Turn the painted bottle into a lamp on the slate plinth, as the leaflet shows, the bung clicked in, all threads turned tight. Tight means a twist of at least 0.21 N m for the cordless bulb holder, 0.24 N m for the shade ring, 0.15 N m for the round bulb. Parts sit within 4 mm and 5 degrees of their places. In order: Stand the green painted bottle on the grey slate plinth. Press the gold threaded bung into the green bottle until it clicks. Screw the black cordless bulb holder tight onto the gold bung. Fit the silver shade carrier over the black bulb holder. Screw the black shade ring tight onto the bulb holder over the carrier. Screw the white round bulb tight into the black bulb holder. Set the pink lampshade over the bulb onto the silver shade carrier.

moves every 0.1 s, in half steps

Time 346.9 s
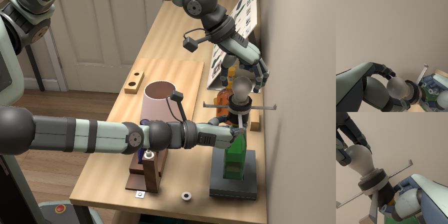C539 R534636407567519572573500432016t513520604i512558605m506538552r491537546e423600366 L534612407500600500406500533057t513495605i520427605m505425605r492466551e446543444

L498500498500392500500m500501500r500500503
L498500500500392500500r500500502
L498500502500394500500
L496500498500410500500
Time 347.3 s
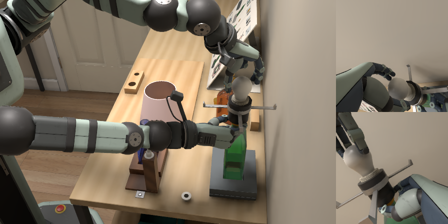C539 R534636407566519572574500432016t513519604i512557605m506538553r491537547e423600366 L535612408500600500415500447058t513496605i520426605m505425605r492466555e446556426

L493502493500430500500e540620462
L490502495500460500500
Rt501525492i504477492 L492500501502484500500
Rt502529489i505473489
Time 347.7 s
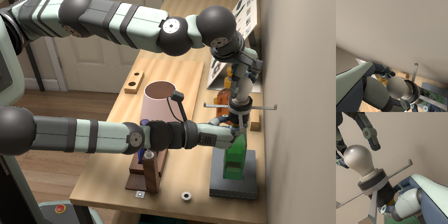C539 R534636407566519572574500432016t513519604i512557605m506538553r491537547e423600366 L535612407500600500438500422058t513496604i520426605m505425605r492466555e451572421

Rt502530489 L494498503
Rt501522493i504480493
Rt500520494i503481494
Rt501522493i503479493 L494500501
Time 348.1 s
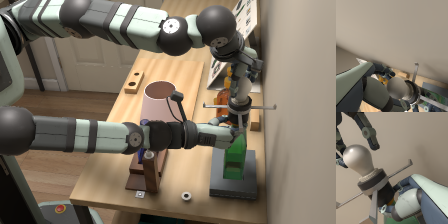C539 R534636407566520572573500432016t513520604i513557605m506538553r491537547e423600366 L535612407500600500438500422058t513496604i520426605m505425605r492466555e451572421

Rt501527490i503475490 L494502503
Rt502526491i504475491 L494502503
Rt501520494i503481494
hold
hold
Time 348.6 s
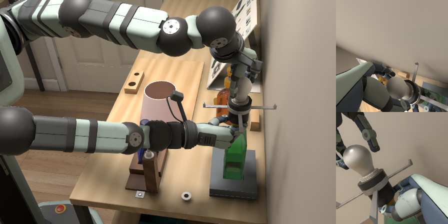C539 R534636407567519572573500432016t512520604i513558605m506538553r491537547e423600366 L535613407500600500438500422058t513496604i520426605m505425605r492466555e451572421

L494500501500502500500t500496500i500503500m500503500
L494500503t500493500i500507500m500507500
L496498504500502500500t500490500i500510500m500510500
L496498504500504500500t500489500i500511500m500511500
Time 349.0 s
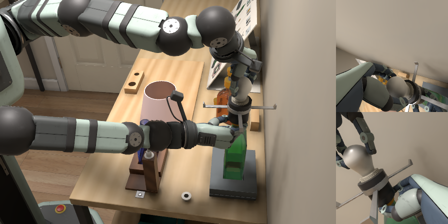C539 R534636407567519572573500432016t512520604i513558605m506538553r491537547e423600366 L535613407500600500436500423042t513489605i520434605m505433605r492466555e451571421

Lt500489500i500511500m500511500
L494498501498508500500t500496499i499502499m500502499
L496500502500534500500t501482496i499507498m500506497r500500498
L496500502500564500500t502469491i498513496m500512495
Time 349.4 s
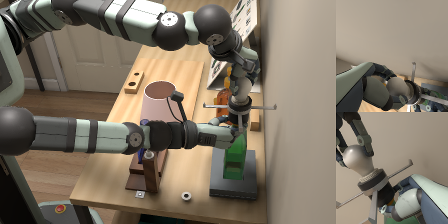C539 R534636407566519572574500432016t512520604i513558605m506538553r491537547e423600366 L535614407499600500424499435037t515486604i520437605m505436605r492466554e449565422

Rt501523493i503478493 L494496501500582498500t501467489i498516496m500514495r500500497
Rt502527490i504474490 L494496501500598498500t499467489i498518496m500517495
Rt501525491i504476491 L494494499500600498500r500500498e504434587
Rt501521494i503481494 L494494497498564498500t495468490i499519496r500500498
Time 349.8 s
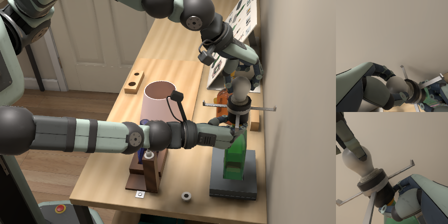C539 R534636407567520572573500432016t513519604i513557605m506538553r491537547e423600366 L534614408499600500400500495035t521485604i519437605m504438605r492466551e445546437

Rt501525492i503477492 L496494496498526498500t493468489r500500498
Rt502530488i504473489 Lt491468488m501514495r500500498
Rt502534486i504470487
Rt503538482i505466483 Lt491468488m501515495r500499498
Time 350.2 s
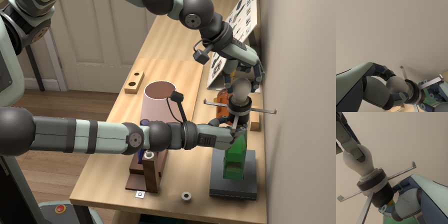C539 R534636406567519572573500432015t513519604i513556605m506538553r491537547e423600366 L534614407500600500400500499035t519485604i520437606m504437605r492466549e446544440

Rt503535485i505469486m500500499r500500499 L496494502500496500500
Rt502531487i504472488 L496494500500480500500t491468489
Rt503535484i505469485 L496494498500468500500
Rt503533486i505470487 L496496498500478500500i499518495r500499499
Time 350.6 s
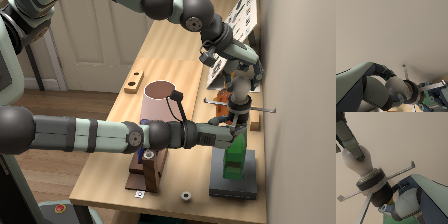C539 R534636407567520572573500432015t513520604i513557605m506538552r491537546e423600366 L535614407500600500401500483035t513485604i520438606m505436605r492465548e445546436

Rt503535484i505469485m500500501
Rt504538481i506466482r500500501 L498496504
Rt503532487i505472488 L497496506
Rt502524492i504479493m500500499r500500499 L498496504i497516496m500517494
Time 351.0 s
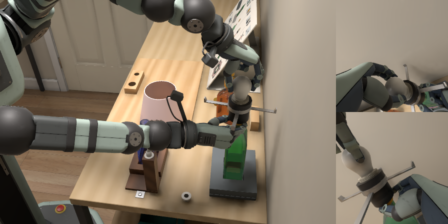C539 R534636407567519572573500432015t512520604i513557605m506538553r491537547e423600366 L535614408500600500402501482035t512485604i522438605m505436605r492464547e445547436

Rt501521493i503482494r500500499
Rt501525491i502478492
Rt502529488i503474489m500500501r500500501
Rt502528490i504476491
Rt502523492i504480493
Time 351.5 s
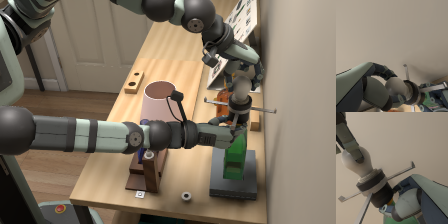C539 R534636407567520572573500432015t512520604i514557605m506538552r491537546e423600366 L535614408500600500402500482035t512485604i521438605m505436605r492464547e446547436

Rt501521493i502482494 L496494500
Rt500525491i499478492
Rt501529489i501474489 L496494498
Rt503533486i503470486
Rt504537483i503467483 L496494500
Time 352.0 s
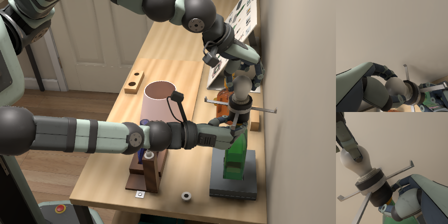C539 R534637407567520572573500432015t514520604i517557605m506538553r491537547e423600366 L535614407500600500402500482035t512485604i521438605m505436605r492464547e446547436

Rt504541479i503463479
Rt505541478i506463479
Rt504535484i505469485 L494494497
Rt503528490i504475491m500500499r500500499 L494494495500500500500t499468489
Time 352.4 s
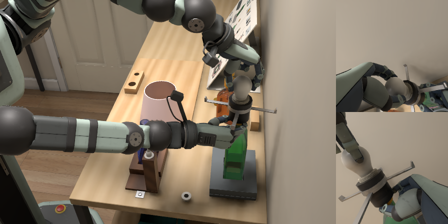C539 R534636407567519572573500432015t512520604i513556605m506538553r491537547e423600366 L535613407500600500402500482035t511485604i521438605m505436605r492464547e446547436

Rt502520494i503483495 L493494493
Rt503525491i504478492
Rt503529489i505474490 L492494495
Rt504533486i505470486m500500501r500500501
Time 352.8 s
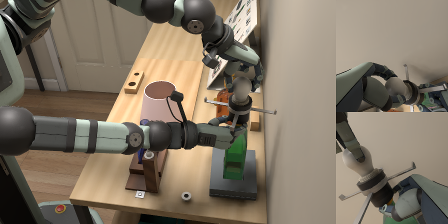C539 R534636407567519572573500432015t512520604i512557605m506538552r491537546e423600366 L535614407500600500402500482035t511485604i521438605m505436605r492464547e445547435

Rt504537483i506467484 L494494497
Rt505540480i507464481
Rt505541478i507463479
Ri507463479 Lt501470490
Lt500485497i499508499m500509498
Lt499500500i500499500m500501500
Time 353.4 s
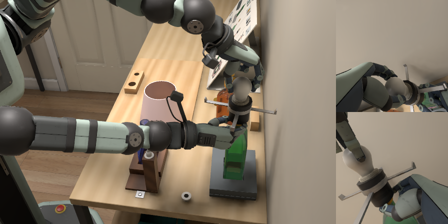C539 R534636407567519572573500432014t512521604i513557605m506538553r491537547e423600366 L535613406500600500402501482036t512485604i521437606m505435605r492464547e445547435

L494494497500500502500t499500500m500499500
L494494499500498502500t499500500
L496496500500496500500t499500500i500500499m500500499
Lt500501500i500499500m500500499
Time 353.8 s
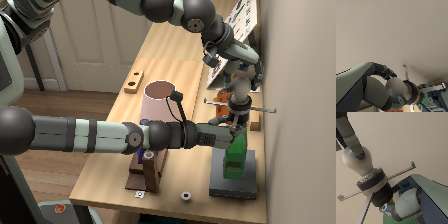C539 R534636407567519572573500432014t512521604i513557605m506538553r491537547e423600366 L535613406500600500402500480041t511488605i521435605m505433605r492464547e445548434

L496486502t500504500i500495500m500496500r500500501
L496466502t501508499i499492500m501492500r500501504
L494448501498502498500t501509500i499491500m501489500r500502505
Rt505534485i506468485m500500499 L493438505498506496500t501509500i499491500m500490500r500502505
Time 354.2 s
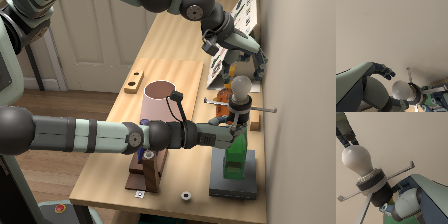C539 R534636407567519572573500432014t512521604i513557605m506538553r491537547e423600366 L534605406501600499402501481058t512496604i520426606m506423605r492466551e444546435

Rt504527490i504475490r500500499 L488452523497512488500t501509500i500490500m500490500r500501504
Rt503520494i503482494 L480480546494516473500t501510500i500490500m500490500r500500503
L470498561493518463500t501510499i500491499m500492500e463440575
L463508571494522459500t500507499i500493499e464450579
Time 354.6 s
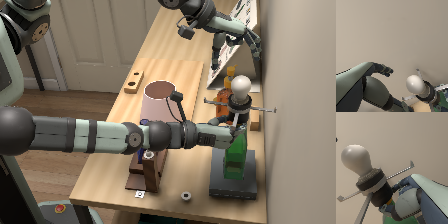C539 R534636407567519572573500432015t512520604i514557605m506538552r491537546e423600366 L531601416521598495402520493081t513508604i520414605m505412606r492466555e437535446

Rr500500501 L456520582494526455500t500504499e469460577
Rm500499501 L447534589496526457500e479472578
L439544589501526470500e492484582
L436552584507528485500
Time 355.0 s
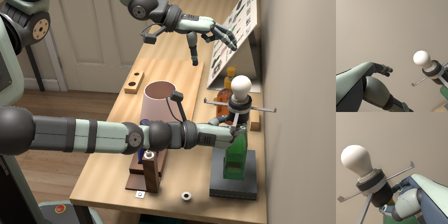C539 R534636407567519572573500432015t512520604i513557605m506538553r491537547e423600366 L520609434543589487411545511081t513511603i520411604m505411606r492466555e431528464

L434554578513528495500
L435558574514526505500
L433560568515526513500e502514583
L432562564516528518500e500510546
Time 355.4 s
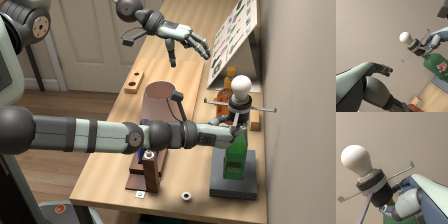C539 R534636407567520572573500432015t512520604i513557605m506537553r491537547e423600366 L506622450536593488413538532081t513511603i520411604m505411606r492466555e431529484

L432560560516530520500e504508518
L432560558514530521500e516510505
L436562556512528523500e530514497
L441564555510528521500e545520490
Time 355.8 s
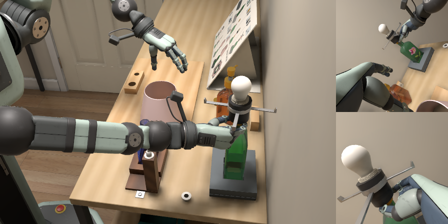C539 R534636407567519572573500432015t512520604i513557605m506537553r491537547e423600366 L492635462518598491418520553081t513511603i520411604m505411606r492466555e433531487

L445564551508528519500e560530486
L454562542506526517500e563540492
L471558527505522511500e555544509
L485546513504516504500
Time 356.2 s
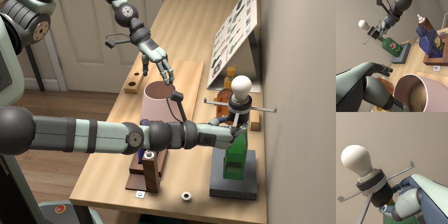C539 R534636407567519572573500432015t512520604i513557605m506537553r491537547e423600366 L484648470507600493427510568081t513511603i520411604m505411606r492466555e445539486

L491524505
hold
hold
hold
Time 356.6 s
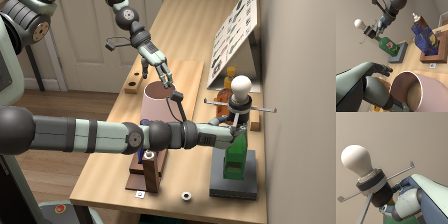C539 R534636407567519572573500432015t512520604i513557605m506537553r491537547e423600366 L483650471507600493428509569081t513511603i520411604m505411606r492466555e447541488

hold
L498498498
L500498498
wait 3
Li499499500
Lt500504498i499494497m500497498r500500503
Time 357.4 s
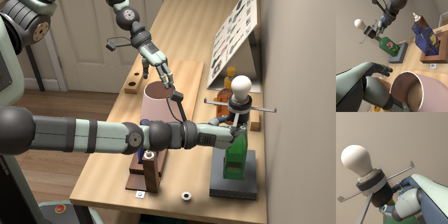C539 R534636407567519572573500432015t512520604i513557605m506537553r491537547e423600366 L484650470507600494428509569081t513511603i520410604m505411606r492466555e447541488

Lt500512494i499487493m499490495r499496520
Lt498516490i498482488m498484490r497468540
Rt504521493 Lt498515488i498483487m498485489r497435533
Lt499510491m499488490r498434513
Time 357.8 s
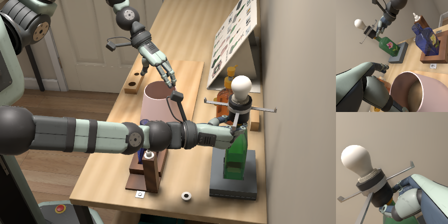C539 R534636407567519572573500432015t512520604i513557605m506537553r491537547e423600366 L484650470507600494428509569081t512524596i518398598m504399598r490451589e447541488

Lr501458495
Lt502502498r501482492
Lr501490494
R496496500500498500500 L498506500t501498502i500504503m500503502r500499501
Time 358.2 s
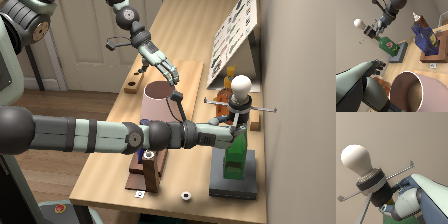C539 R534636407567520572573500432015t513520604i513558605m506537553r491537547e423600366 L484650470507600494428509569081t513531589i517390590m503390591r489392590e447541488

R498496498500492500500 L498522500t500496504i500505504m500505504
R498498498500488500500 L498536500t500496504i500505504m500504504
R498498498502486500500 L498544500t500499501i500501500m500499500
R498498498502486500500 L498540500t500492505i500504502m500501500
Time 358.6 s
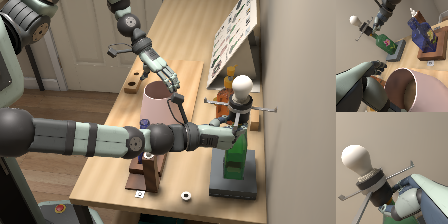C539 R534636407561520577578500438015t513520604i513558605m506537553r491537547e423602366 L484657470506600493428509569081t513527593i517395594m503393594r489394592e452547491

R498498498500486500500 L496532500t500500499i500500501m500502501
R496496500500488498500 L496520500t500498501i500500501m500502501
R494496499500492498500 Lt500489505i500506503m500505502
L498500500t500501500i501500500m500500501
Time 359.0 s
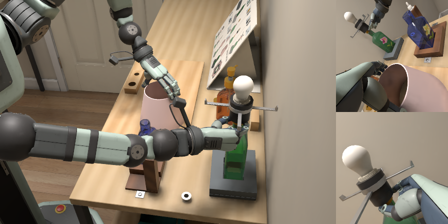C539 R534636407555519581583500444015t514520604i513558605m506537553r491537547e422604366 L484662471507600494428509569081t513522596i517397595m503396595r489394592e455551493

Lt500499501i500504503m500500501r500502501
Lr500506504
Lt500504498i500498499m500499500r500500499
Li500496497r500498498
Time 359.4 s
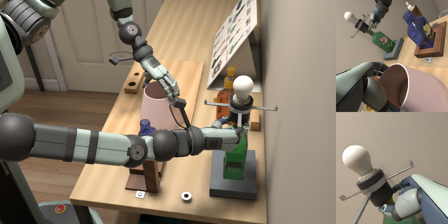C539 R534636407555519581583500444015t514520604i513558605m506537553r491537547e422604366 L484662471507600494428509569081t513522596i517399597m503395596r489398595e455551493

R494498501 L494500499
hold
L496498500
hold
Rt502520494
Lt500499501i500501501m500502501
Lt500495503i500505503m500505503r500503503
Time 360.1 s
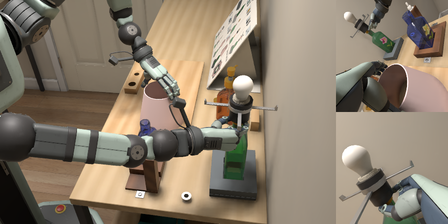C539 R534636407555519581583500444015t514520604i513558605m506537553r491537547e422604366 L484662471507600494428509569081t513526594i518395594m503395596r489395592e455551493

Lt500492505i500508506m500509506r500507505
Lt500490506i500510507m500510507r500510507
Lt500492505i500511507m500509505r500511507
Lt500498501i500503501m500501499r500505503
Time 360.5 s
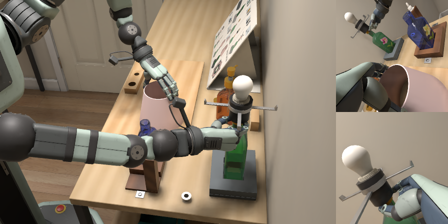C539 R534636407555519581583500444015t513520604i513557605m506537553r491537547e422604366 L484662470507600493428510569081t512520599i518401600m504402602r489405599e455551493

L496502502500500500500t500495501i500506501m500502498
Lt500489503i500509502m500502499r500501500
Lt500494502i500506501m500501500
Lt501489504i500508503m500506503
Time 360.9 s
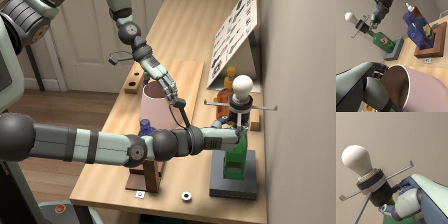C539 R534636407555519581583500444015t513520604i513557605m506537553r491537547e422605366 L484662471507599493428510569081t512517599i518405600m504403600r489406600e455552494

R494498499 Lt500488504i500509504m500507503r500502501
Lt500487504
Lt500485505i499510504m500507503
Lt500483505i499511504m500508503r500502501
Lt500482505i499512504
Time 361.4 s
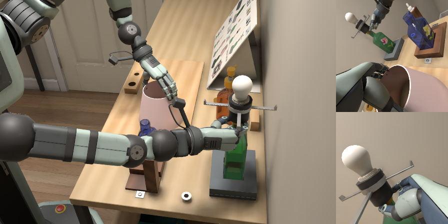C539 R534636407555519581583500444015t513520604i513557605m506537553r491537547e422604366 L484662471507599493428510569081t513518600i517405601m503405602r489407601e454551494

Rt501518495i502484495
Rt500507499i500493499 L496502500t499482505i500511504r501503501
Rt500499500i500501500 L496498500
L496480500
L498456500500502500500
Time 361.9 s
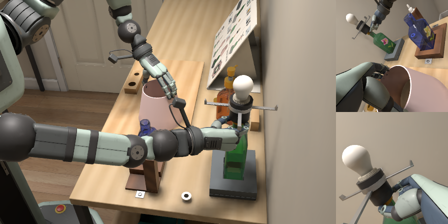C539 R534636407555519581583500444017t513519604i513560605m506537553r491537547e422605366 L484659471507600493428510569081t513517600i518406601m503405603r490408601e454550493

Rt500499500i500500499 L507430493500504500500
Rt500498500i500501500 L516412481502508500500
Rt500493500i500505500m500500502r500499502 L525404472502508500500
Rt500491500i500510500m500500505r500499504 L529402469500508500500m500507501r500504501e454450437
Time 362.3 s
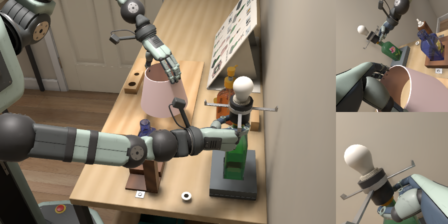C539 R534636407555519582583500444023t513515604i513564605m506537554r491536548e422604366 L488641466506600493432509572081t513517600i518406601m503405603r490408601e444537483

Rt500490500i500514500m500499506r500499504 L533402467500508500500e460462430
Rt499494500i499508500m500499506r501499505 L535400465500510500500e463470440
Ri499502500m500500504 L536398461500510500500e469480443
Ri500498500m500500503r500499504 L536398461500508500500e474486453
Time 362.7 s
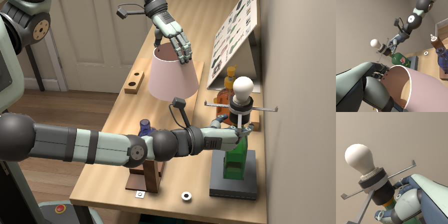C539 R534636407555519582583500444035t513507604i512573605m506537561r492535553e422604366 L497620459506600493437509577081t513517600i518406601m503405603r489409601e435530470

Rr500499502 L536400463500508500500e486494458
L536398463500510500500t498482504i499509503e493496473
L536400463500510500500e495498493
L536400463498508498500
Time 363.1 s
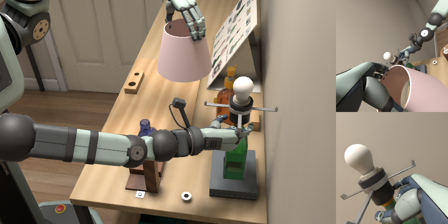C539 R534636407555519582583500444035t512507604i513572605m506536562r492534555e422604366 L505599451505600493442508581081t513517600i517405601m503405602r489408601e431528464

L538400463498508498500
L538400459500510500500
L541404454500510500500
L543410448500510500500
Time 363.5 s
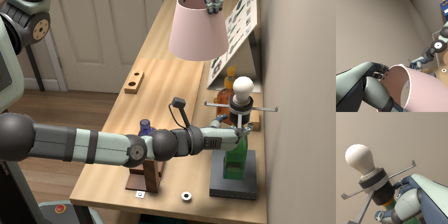C539 R534636407555519581583500444035t512507604i513572605m506536562r492534555e422604366 L514579442504600493448508585081t513516600i517405601m503405602r489408601e434529469

R487496487 L546420442500512498500r501505502
R478492474 L546430438500512498500
R470486461 L545452428498512498500
R466486457 L546484418498510498500t497483504r501507502
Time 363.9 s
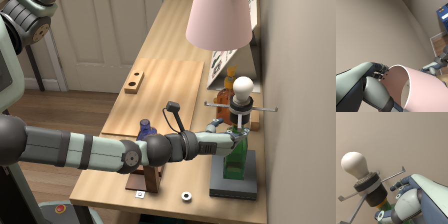C539 R530635401555519581583500444035t512507604i513572605m506536562r492534555e422599359 L525567428503600492456508589081t513516600i517405601m503405602r489408602e451541474

R462484452 L540522415498510498500
R461486450 L530552418498510498500
R452484451 L521566428498510498500
R442484454 L516570435498508498500
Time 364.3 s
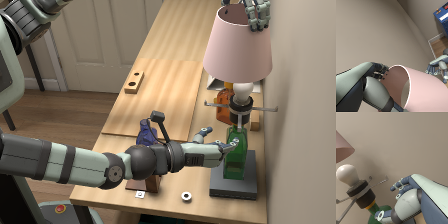C539 R523633392555519581583500444035t512507604i513572605m506536562r492534555e418591347 L532577413503600492461509592081t513517600i517405601m503405602r489408602e461554465

R432488459 L510572455498506498500
R421492464 L502574476500506500500
R426492471 L497566492t497483504i500509503m501507501r501508502
R442492478 L494556497
